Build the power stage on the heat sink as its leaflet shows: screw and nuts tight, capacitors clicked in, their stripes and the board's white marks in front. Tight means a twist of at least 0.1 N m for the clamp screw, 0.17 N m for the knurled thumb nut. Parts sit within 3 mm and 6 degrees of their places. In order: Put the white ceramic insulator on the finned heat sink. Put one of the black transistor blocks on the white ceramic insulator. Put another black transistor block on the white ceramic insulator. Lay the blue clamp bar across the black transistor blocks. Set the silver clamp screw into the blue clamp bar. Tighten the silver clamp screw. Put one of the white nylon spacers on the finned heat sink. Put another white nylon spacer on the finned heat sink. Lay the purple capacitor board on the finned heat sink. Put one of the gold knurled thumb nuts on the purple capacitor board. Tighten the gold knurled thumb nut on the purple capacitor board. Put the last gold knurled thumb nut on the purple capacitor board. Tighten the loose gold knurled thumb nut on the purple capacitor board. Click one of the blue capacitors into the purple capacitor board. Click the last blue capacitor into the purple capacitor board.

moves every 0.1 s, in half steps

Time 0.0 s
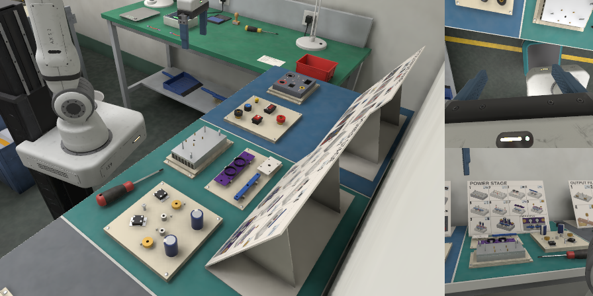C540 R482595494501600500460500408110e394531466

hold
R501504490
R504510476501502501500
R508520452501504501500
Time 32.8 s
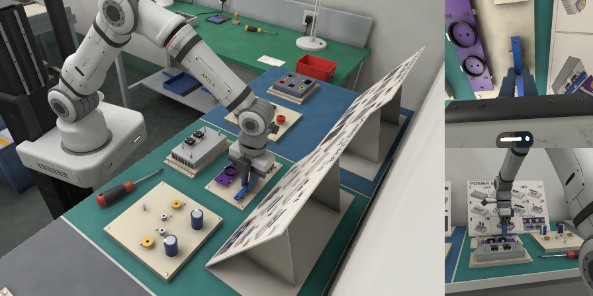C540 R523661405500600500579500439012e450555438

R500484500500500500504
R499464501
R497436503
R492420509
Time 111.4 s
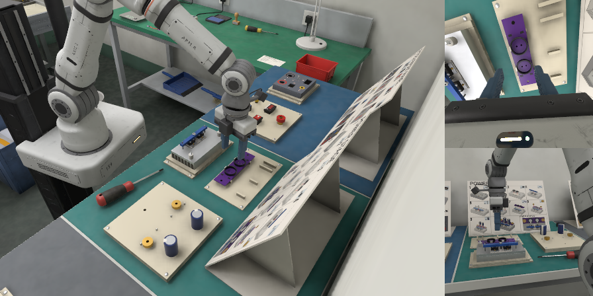C540 R513648424499600500572501431052e437544449

R511546497499474499500
R501536499
hold
R499508501
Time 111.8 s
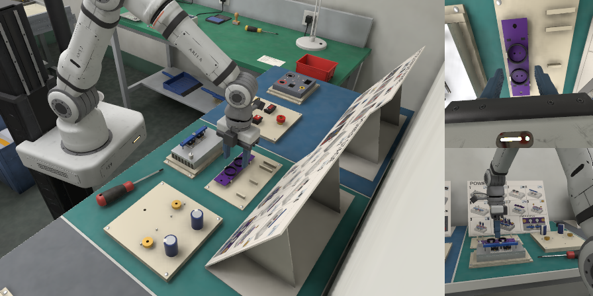C540 R515655424500600500580500440052e441546448

R500500500
hold
hold
hold
R501506501
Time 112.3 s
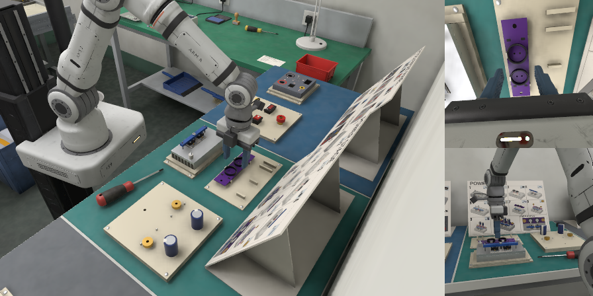C540 R515655424500600500579500439052e441546448

R500514503
R500524503
R499528501
R500526500
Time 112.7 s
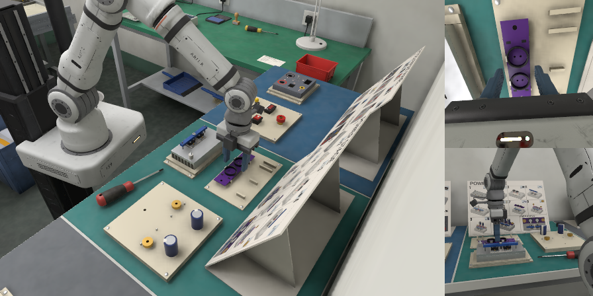C540 R515660424500600500579500439052e443547448

R500520500
R500512500
hold
hold
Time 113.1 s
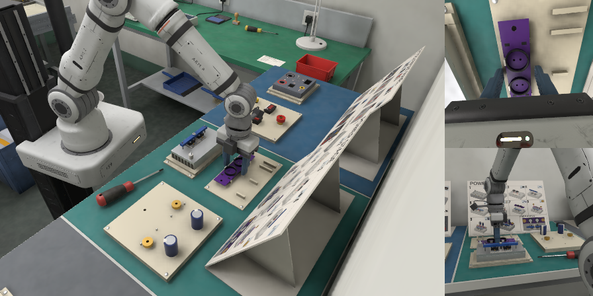C540 R515662424500600500579500439052e444548447

R500500500500500500481
hold
hold
hold
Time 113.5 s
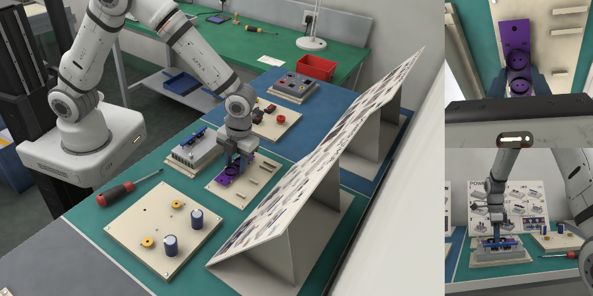C540 R515663424500600500579500439039e444548447

hold
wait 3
R499482501
R499464501
R499436501
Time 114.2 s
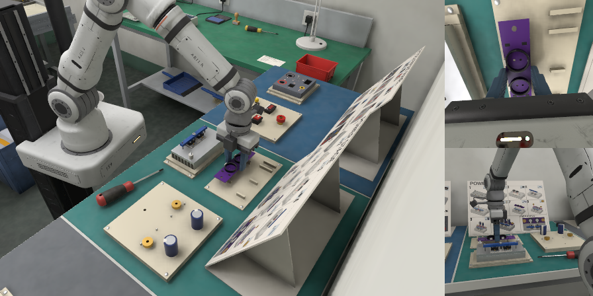C540 R515659425500600500579500439039e443547448

R493422504
R477426517
R455444534
R432470551
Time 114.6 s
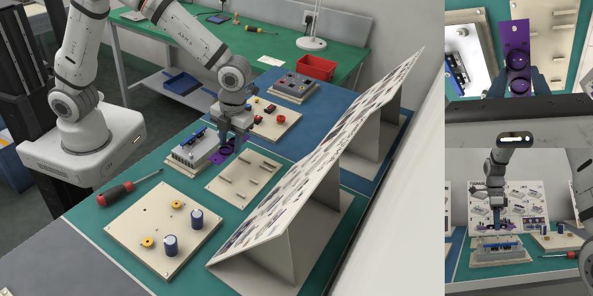C540 R509645429500600499579499439039e433541452

R420488561
R423500558
R437506550
R459514533
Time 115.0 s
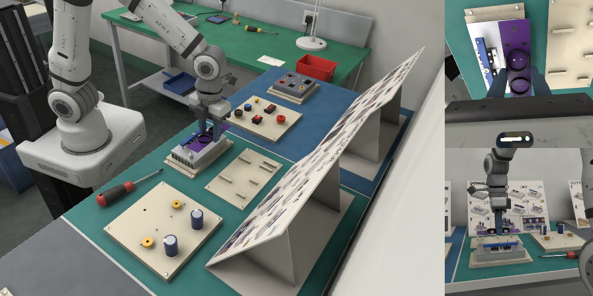C540 R494645440500600499579499439039e420536458

R477520517
R492516506
R499508501
hold
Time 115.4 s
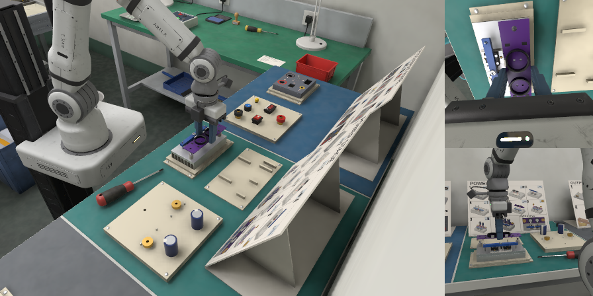C540 R493648441500600500579500439039e419535458

hold
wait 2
R500502500
R500506500
R499510499
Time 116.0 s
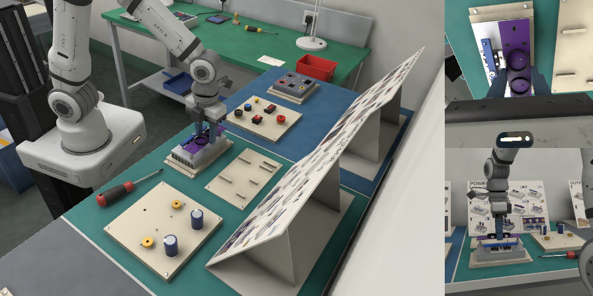C540 R493649441500600500579500439039e420536458

R499510499
R500510500
R500512500501500499500
R500512500
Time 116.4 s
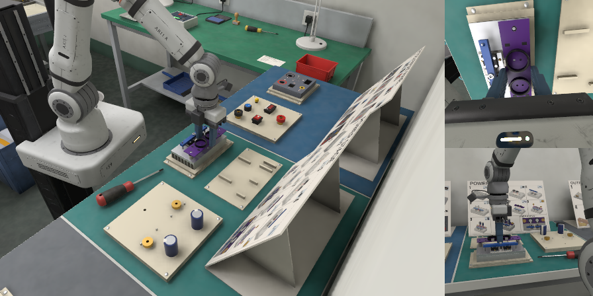C540 R493651441500600500579500439039e421536458

R500512500
R500510500
R500508500
R500504500
hold
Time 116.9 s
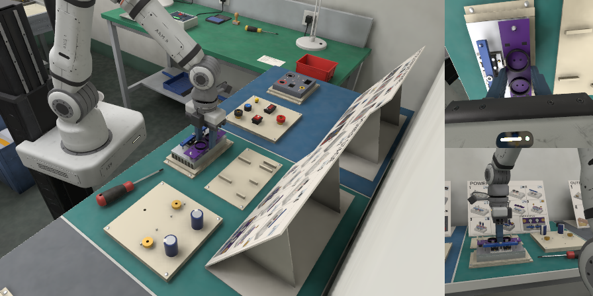C540 R493653441500600500579500439039e422536458

hold
R500500500
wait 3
R500500500500500500510
R500500500500500500506
hold
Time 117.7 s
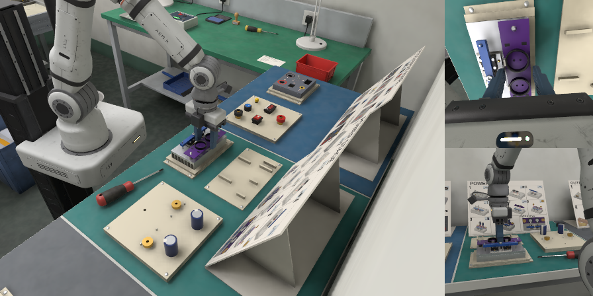C540 R493653441500600500579500439045e422536458

hold
R500494500
R500478500
R497464492
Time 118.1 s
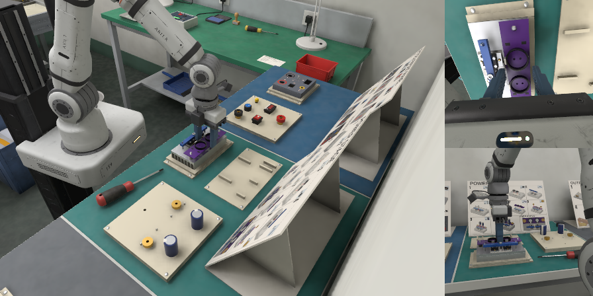C540 R493650441500600500579500439045e421536458

R491456475500504500500
R483464449500510500491
R474478418500516500500
R466492396500522500500
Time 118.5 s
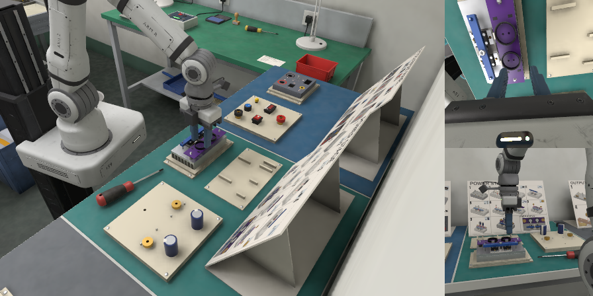C540 R489644429501600500574500433036e416535456

R463498384500528500500
R461500380499530501500
R461500380499530501500
R463502381499530501500
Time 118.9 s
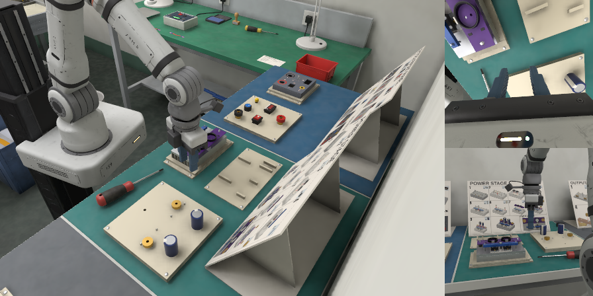C540 R482644405501600501559500420036e416536449

R464506388499528501500
R468514404499522501500
R477532432500514500500
R487546462500510500500
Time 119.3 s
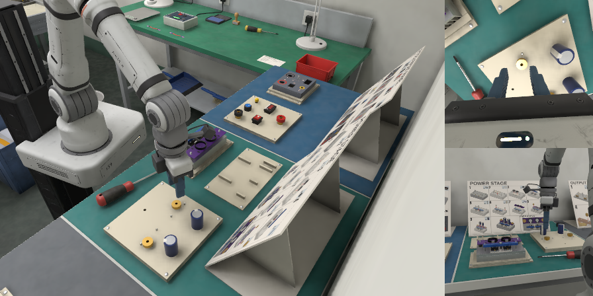C540 R476648388500600501548501412036e418538440

R494548483
R499538496
R500520500
hold
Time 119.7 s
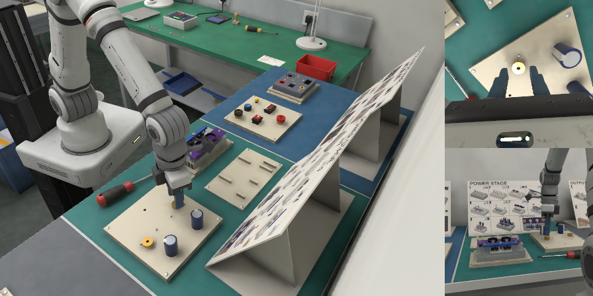C540 R476655387500600501546501411036e421540437

R500500500
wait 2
R500508500
R499518501497498500500
R499524501
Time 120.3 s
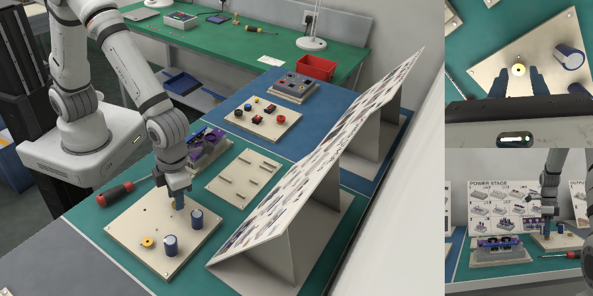C540 R476657387500600500547500412036e422541436

R499522501
R500514500
hold
hold
R500500500500500500481
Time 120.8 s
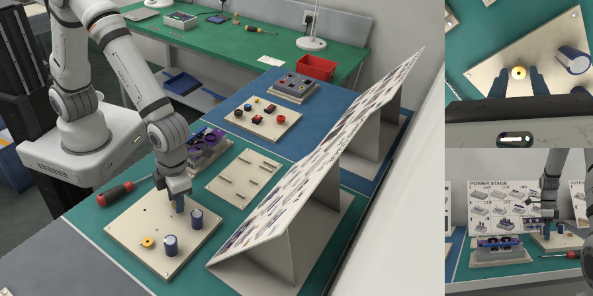C540 R476659387500600499547499412036e423541435

hold
hold
hold
hold
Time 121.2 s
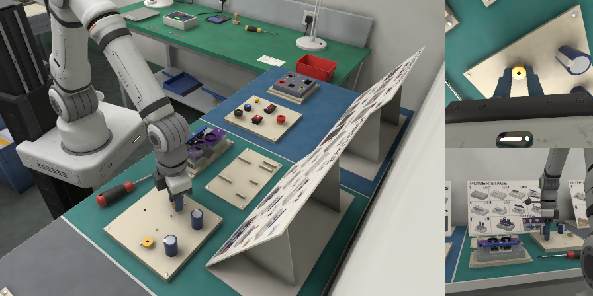C540 R476659387500600499547499412024e423541435

hold
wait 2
R500482500
R501462501
R503436506500496500500
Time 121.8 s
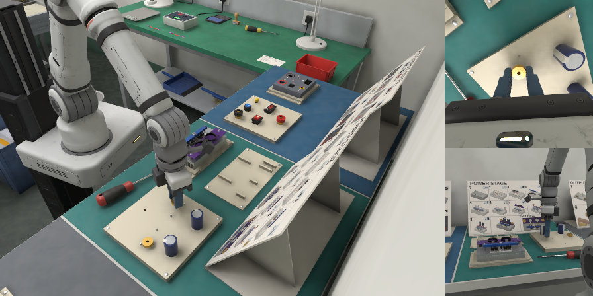C540 R476655387500600499547499412023e422540436

R506422514500488500500
R517432540500466500500
R527454566501446501500
R537478587501426501500
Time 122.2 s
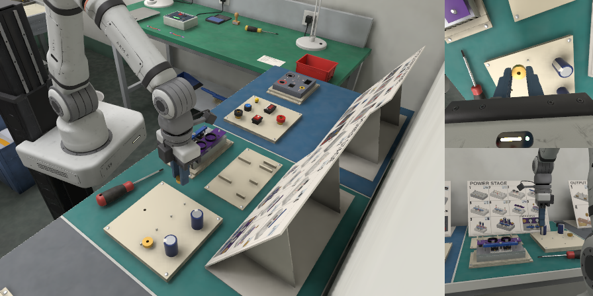C540 R480643396500600499569500428023e417537444

R540492596501414499500
R539500597501408499500
R539500592501406499500
R539500589503406500500
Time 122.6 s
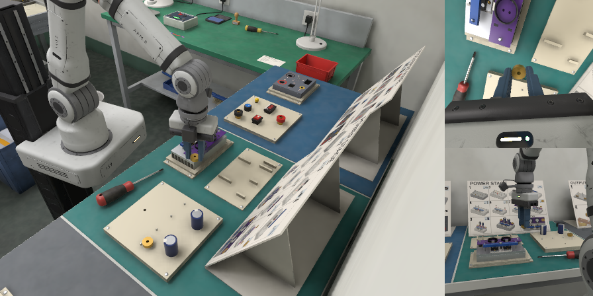C540 R487643415500600499599500483023e417536451

R537500587503406500500
R537500587501408499500
R539500589501408499500
R540500593501408499500
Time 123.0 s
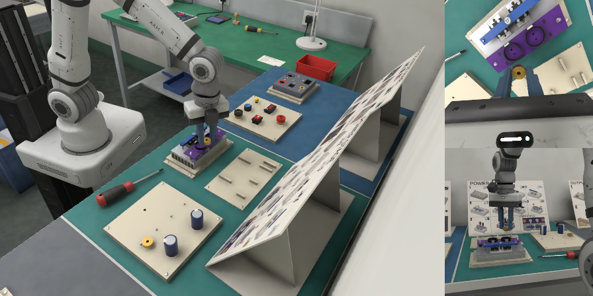C540 R495643433500600500589500546023e419535456

R542500597501408499500
R539500595501420499500
R534502585501434499500
R526510559503456500500
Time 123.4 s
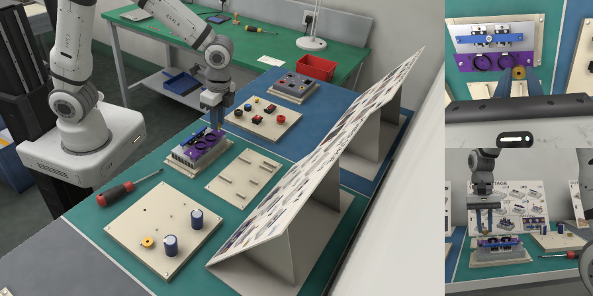C540 R502643451500600500553500585023e423536461

R516516535501474501500
R506514514
R501506504
hold
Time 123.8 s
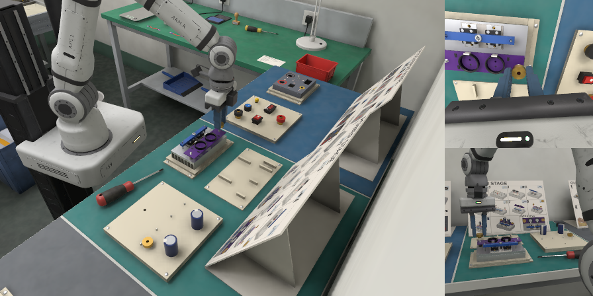C540 R503645454499600500547500588023e425537462

hold
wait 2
R499500501
R499504501500500497500
R499508501
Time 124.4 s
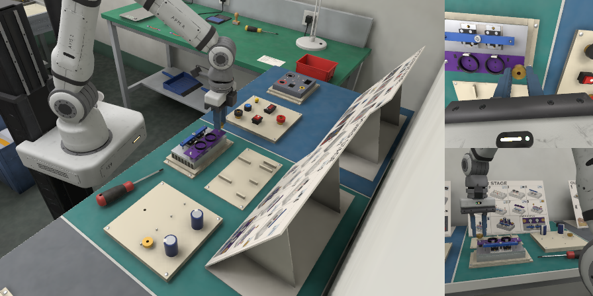C540 R503646455500600500547500588023e425537462

R497510500
R500510500
R500512500
R500512500
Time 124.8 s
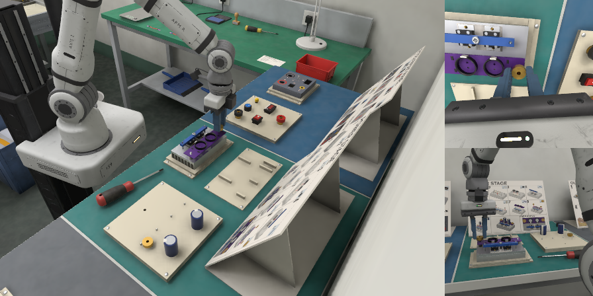C540 R503648455501600500547499588023e426537462

hold
R500504500
hold
hold
R500502500499546501500
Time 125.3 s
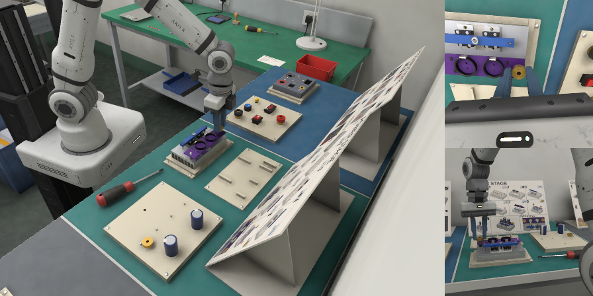C540 R503648455501600500548499588023e426538462

R499500501499594501500
R499500501500620500500
R500500500500622500500
R500500500500622500500
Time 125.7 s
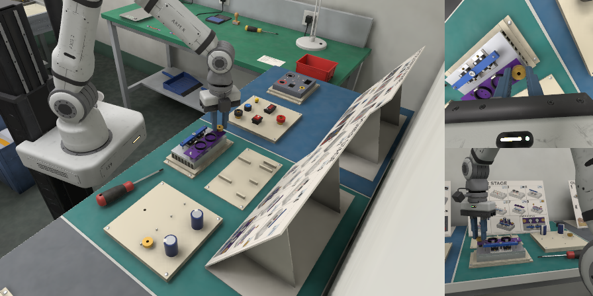C540 R503648455500600500597500525023e426538462

R500500500500622500500
R500500500500622500500
R500500500500622500500
R500500500499622501500
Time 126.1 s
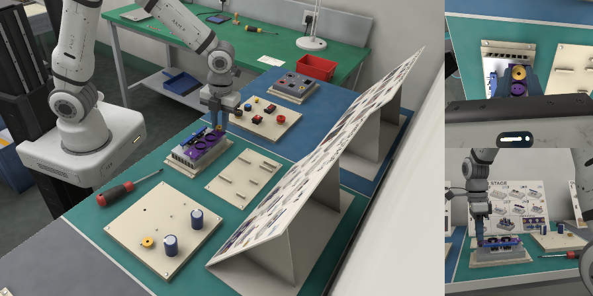C540 R503648455501600500583499445022e426538462

R500500500499622501500
R500500500500622500500
R500500500500622500500
R500500500500624500500
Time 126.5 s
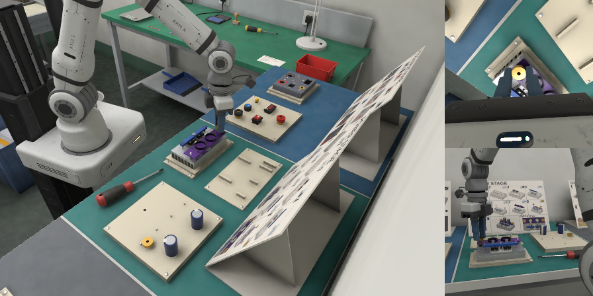C540 R503649455500600500514500401022e427538462

R500500500500624500500
R500500500500622500500
R500500500500622500500
R500500500500622500500
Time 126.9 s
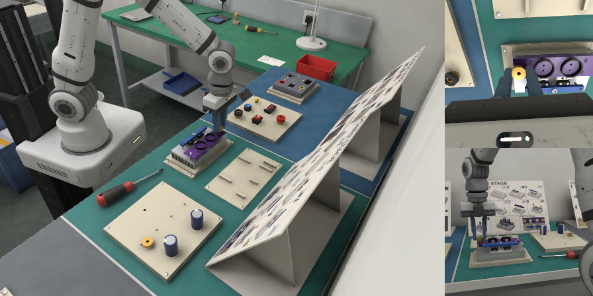C540 R503649455500600500435500424022e427538462

R500500500499622501500
R500500500499622501500
R500500500500622500500
R500500500500622500500
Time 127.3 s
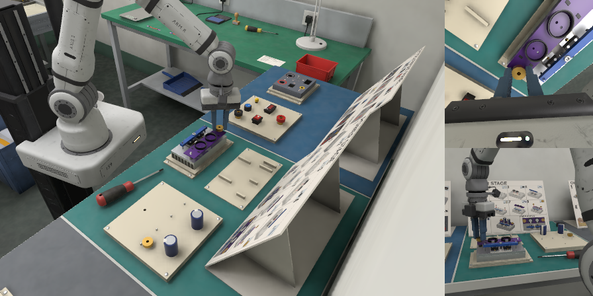C540 R503649455500600500400500498022e427538462

R500500500500622500500
R500500500500622500500
R500500500500622500500
R500500500499622501500
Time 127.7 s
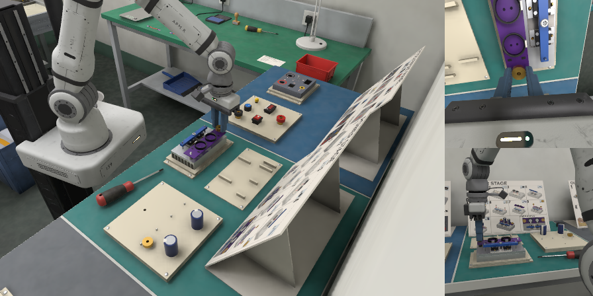C540 R503649455500600501432500574022e427538462

R500500500499616501510
R500500500500576500508
R500500500500532500500
hold
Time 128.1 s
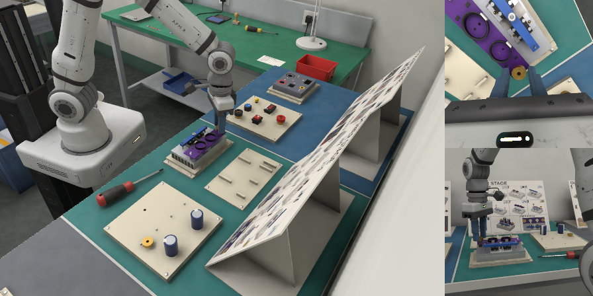C540 R503649455500600501471499596030e427538462

R500500500500492500500
R500498500500454500500
R500498500500410500500
R500498500500384500500
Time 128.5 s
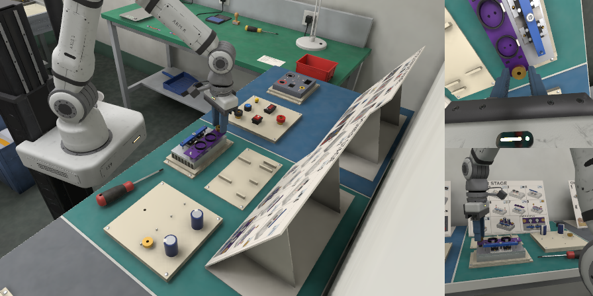C540 R503648455500600500436500576030e427538462

R500500500501378499500
R500500500501378499500
R499500501500378500500
R499500501500378500500
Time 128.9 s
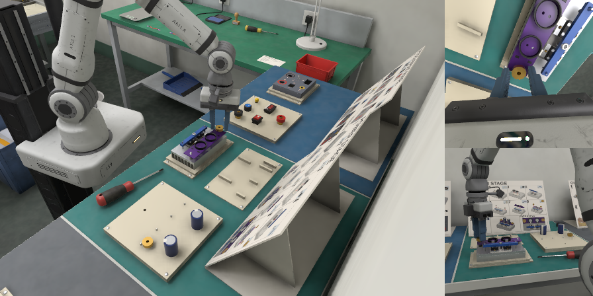C540 R503649455500600500400500503030e427538462

R500500500500378500500
R500500500501378499500
R500500500500378500500
R500498500500378500500
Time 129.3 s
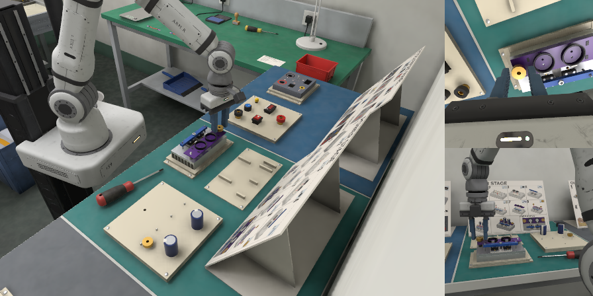C540 R503649455500600500432500427030e427538462

R500500500500378500500
R500500500501378501500
R499500499500378500500
R500500500500376500500
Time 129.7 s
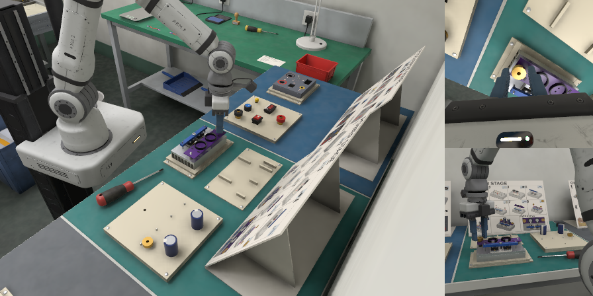C540 R503649455500600500509500400030e427538462

R500500500500376500500
R500500500500378500500
R500500500500378500500
R500498500501378499500
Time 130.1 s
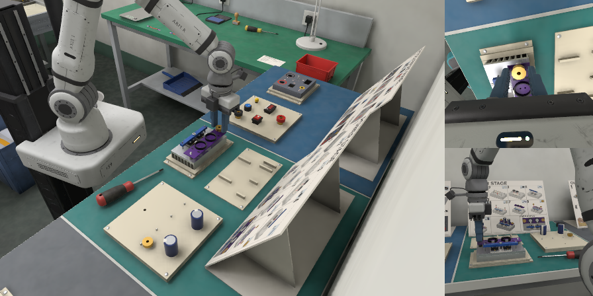C540 R503649455500600499574499433030e427538462

R500498500500378500500
R500500500500378500500
R500500500500378500500
R500500500503378500500
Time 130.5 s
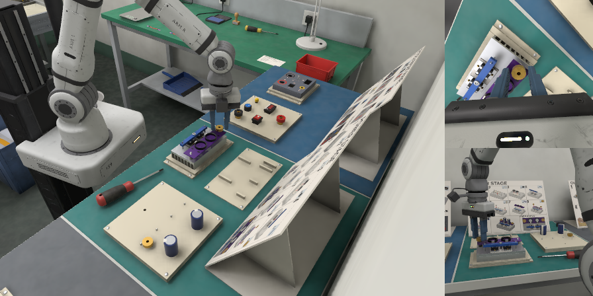C540 R503649455500600500598500522030e427538462

R500500500500378500500
R500500500500378500500
R499502501500386500486
R500502500501424499500
